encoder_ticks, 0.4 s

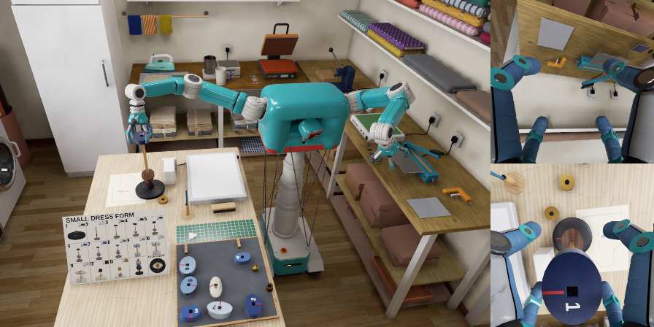R joints 89 129 -96 57 116 -89 86, 152 -817 339, 26 -2 -97, -74 -64 -19, 87, tips 0 -49 123, 48 0 123, 0 52 123, -52 0 123. L joints 121 40 -110 74 -66 115 -71, 474 260 375, -23 59 -77, -48 -76 -44, 84, tips 0 48 123, 49 0 123, 0 -49 123, -49 0 123. Torso joints 457. Base. Camera 1604 -621 1257, -79 16 -60, 17 98 4
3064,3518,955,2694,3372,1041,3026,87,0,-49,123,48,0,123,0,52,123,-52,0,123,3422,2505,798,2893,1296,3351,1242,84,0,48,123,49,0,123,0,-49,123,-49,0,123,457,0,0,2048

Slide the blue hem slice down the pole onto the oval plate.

3074,3527,882,2731,3396,1101,3029,73,0,-49,123,49,0,123,0,12,114,-12,0,114,3422,2504,798,2893,1296,3351,1242,85,0,48,123,50,0,123,0,-50,123,-49,0,123,457,0,0,2048
